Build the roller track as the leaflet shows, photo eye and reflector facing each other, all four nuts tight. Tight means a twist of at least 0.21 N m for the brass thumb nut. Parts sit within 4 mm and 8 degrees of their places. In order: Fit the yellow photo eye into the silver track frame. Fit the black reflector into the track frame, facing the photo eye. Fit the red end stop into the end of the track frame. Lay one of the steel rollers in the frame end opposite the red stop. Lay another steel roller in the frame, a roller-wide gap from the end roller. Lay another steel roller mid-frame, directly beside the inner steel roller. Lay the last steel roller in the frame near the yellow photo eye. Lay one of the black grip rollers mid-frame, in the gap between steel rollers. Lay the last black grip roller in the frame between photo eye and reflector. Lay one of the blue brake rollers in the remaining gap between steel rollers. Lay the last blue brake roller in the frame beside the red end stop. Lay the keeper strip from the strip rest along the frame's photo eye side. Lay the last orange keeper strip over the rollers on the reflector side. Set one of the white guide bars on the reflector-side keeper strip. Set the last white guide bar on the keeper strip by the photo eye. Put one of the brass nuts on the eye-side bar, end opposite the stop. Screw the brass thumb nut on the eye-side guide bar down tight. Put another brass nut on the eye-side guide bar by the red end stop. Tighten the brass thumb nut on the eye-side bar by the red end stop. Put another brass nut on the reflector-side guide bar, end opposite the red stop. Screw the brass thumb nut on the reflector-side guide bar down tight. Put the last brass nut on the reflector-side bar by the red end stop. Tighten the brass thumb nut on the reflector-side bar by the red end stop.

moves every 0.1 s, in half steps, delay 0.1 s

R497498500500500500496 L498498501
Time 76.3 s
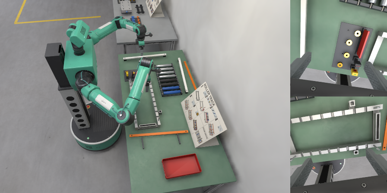C551 R511758484500600500517500401110e477742407 L502772600500600500518500402110e449745671

R491506514e504492505 L495498516e487492512
R480518537500500500493e507478510 L491498541e464472529
R469530562e511462519 L486498572e446472542
R460540581500502500493e518454529 L481498593e434488548
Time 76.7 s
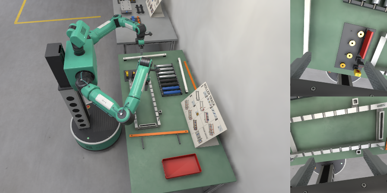C551 R509761488500600500517500401099e478740408 L501772606500600500518500402110e445742674

R457546588e527464540 L481498603
R457546591500502500493e539484553 L482500605
R457548588500502500500e545500562 L484500603
R457548588500502500493e547506568 L482498602
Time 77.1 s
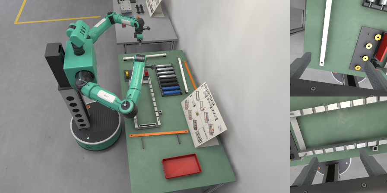C551 R500772509500600499515499401085e485733419 L497772630500600499518499402110e427742686

R457548588 L483498589
R456548589502502499493 L486498569
R457548588 L491498541
R457548588500502500493
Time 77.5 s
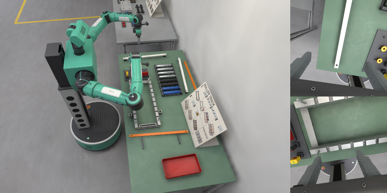C551 R492781526500600500514499401071e492734431 L495772644500600499518499402110e419743690

R456548586e535516593
R458548585503502500493e528516593 L500496497502500499500
R458546585503502500500e524520594 L499496498
R456546586502502499493e520524599
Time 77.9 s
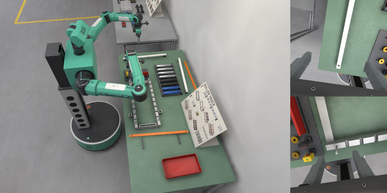C551 R482792547500600500512500401057e501738456 L495772645500600500518500402110e417743690

R457546588e516526600
R459548587500502500496e508526603 L498498497
R464542576e503522589
R469532557
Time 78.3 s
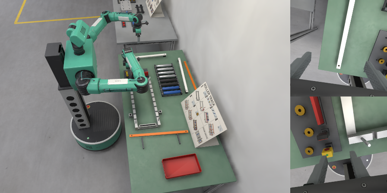C551 R475801563500600499511499401046e503742473 L494773645500600500518500402110e417743690

R482516533
R491508511
hold
hold
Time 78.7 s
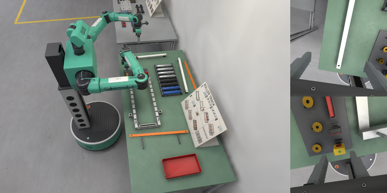C551 R471805569500600499511499401046e502744483 L495772645500600500518500402110e418743690

hold
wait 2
R498496494 L496496495
hold
hold
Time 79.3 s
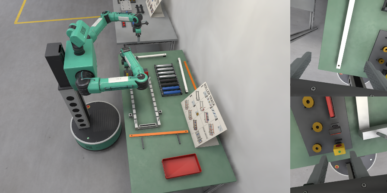C551 R472804569500600499511499401046e502744482 L494772645500600500518500402110e418743690

hold
R499502498502500499500
R498520497
R498540497503498500500
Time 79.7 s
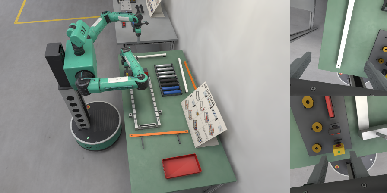C551 R472805569500600500511500401046e502744482 L494772645500600500518500402110e418743690

R498550497
R499550498
R499540498
R497528500
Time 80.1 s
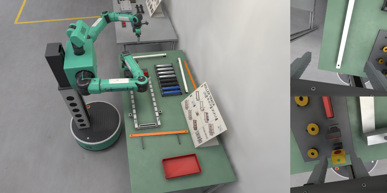C551 R471815569500600501512501401046e503750481 L494772645500600500518500402110e418743690

R498514497
R498504497
hold
R499498498500498500460
